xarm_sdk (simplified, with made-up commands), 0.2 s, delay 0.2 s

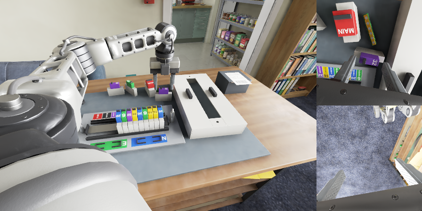R 298 -358 300, 0 0 -100, 0 100 0, 110. L 455 436 85, 0 0 -100, 78 -63 0, 58. Base. Head 49 40. Camera 96 64 411, 51 58 -64, 75 -66 0
right.set_servo_cartesian([298.1, -357.7, 300.0, -179.9, 0.0, -180.0])
right.set_gripper_position(850)
left.set_servo_cartesian([455.4, 436.4, 84.8, 179.9, 0.0, 51.0])
left.set_gripper_position(447)
base.move(0.0, 0.0, 0.0)
head.move(48.7, 40.0)

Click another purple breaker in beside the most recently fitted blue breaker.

right.set_servo_cartesian([298.0, -357.7, 300.0, -179.9, 0.0, -180.0])
left.set_servo_cartesian([455.3, 436.2, 61.8, 179.9, 0.1, 51.2])
base.move(0.1, 0.0, 0.0)
head.move(48.6, 40.0)
